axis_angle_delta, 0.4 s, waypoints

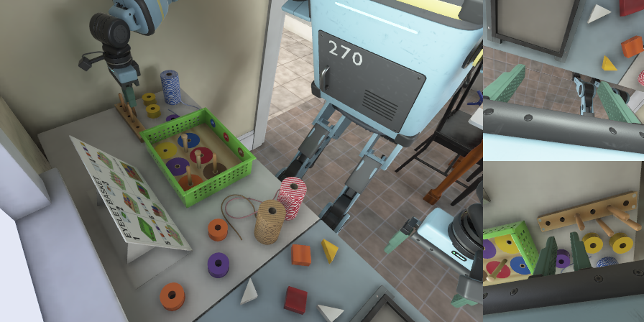R 484 -496 812, 1 1 -100, -11 -99 -1, 22. L 358 332 867, 0 0 -100, 0 -100 0, 110. Base. Camera 726 223 1327, -48 -46 -75, -73 68 6

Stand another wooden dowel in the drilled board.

right position: -0.1 -3.0 0.0; rotation: -0.89 0.34 -0.30 0.2
left position: 0.0 0.0 0.0
base: 0.0 0.0 0.0
